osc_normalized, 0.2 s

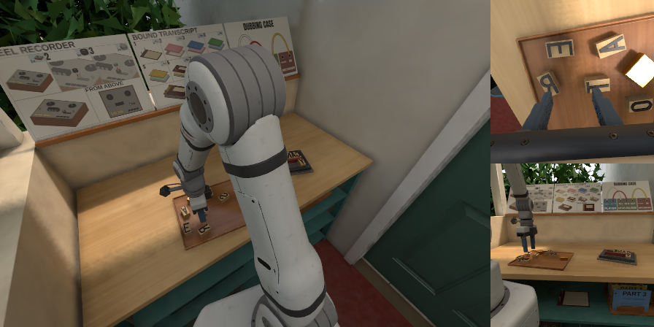R 447 135 76, 0 0 -100, 100 2 0, 54. Base. Camera 2 123 695, 69 -24 -68, -33 -94 0

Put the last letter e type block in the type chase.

[-0.070, 0.221, -0.068, -0.006, -0.001, 0.019, 0.02, 0.000, 0.000, 0.000]
